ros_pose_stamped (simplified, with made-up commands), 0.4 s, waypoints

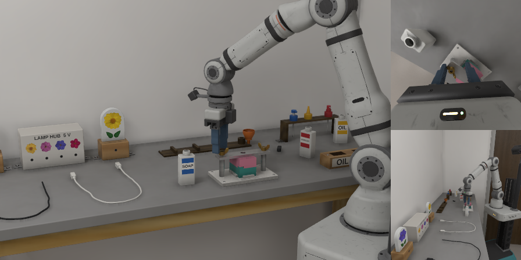R 510 73 97, -1 -1 -100, 28 -96 0, 45. Base. Camera -552 1331 613, 65 -71 -27, -74 -68 -1
pose: {position: {x: 0.5098, y: 0.0726, z: 0.0969}, orientation: {x: 0.990, y: 0.143, z: -0.003, w: 0.002}}
gripper: {position: 0.0448}
base: {forward: 0.0000, left: 0.0000, turn_left: 0.000}

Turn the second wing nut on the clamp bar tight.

pose: {position: {x: 0.5067, y: 0.0401, z: 0.0966}, orientation: {x: 0.998, y: 0.061, z: -0.006, w: 0.001}}
